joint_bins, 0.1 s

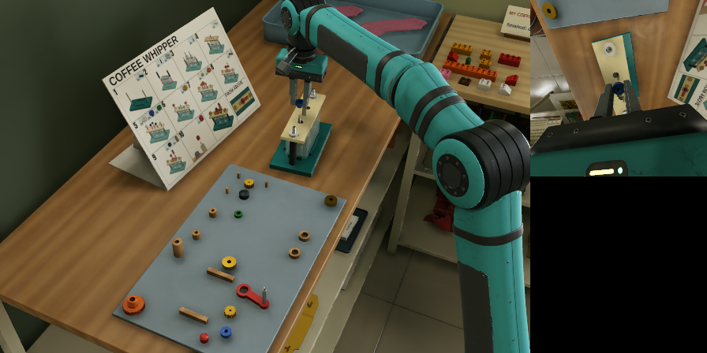R joints 57 19 75 0 86 46, 488 -662 166, 0 0 -100, 97 -22 0, 19. Camera 458 527 980, 7 -74 -67, -100 -10 1

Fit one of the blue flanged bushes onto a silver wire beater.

128 128 129 128 127 128 1
